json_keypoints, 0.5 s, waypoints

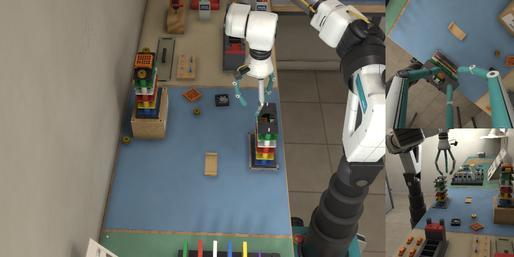R 313 -142 224, 0 1 -100, 17 -98 -1, 46, tips 0 -29 199, 26 15 199, -26 15 199. Base. Camera 435 868 1283, 5 -65 -76, -100 -4 -2
{"arm": {"points": [313.3, -143.7, 343.9, 307.7, -109.4, 224.4, 319.2, -174.8, 223.5], "thumb": [0.0, -29.4, 198.9], "index": [25.9, 14.5, 199.4], "middle": [-25.7, 14.7, 199.1]}, "base": [0.0, 0.0, 0.000]}

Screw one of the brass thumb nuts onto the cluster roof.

{"arm": {"points": [409.3, -228.0, 288.7, 391.4, -208.6, 168.8, 427.6, -246.0, 168.7], "thumb": [0.0, -25.6, 198.9], "index": [22.2, 12.3, 199.3], "middle": [-22.1, 12.5, 199.1]}, "base": [-0.1, -0.5, 0.000]}
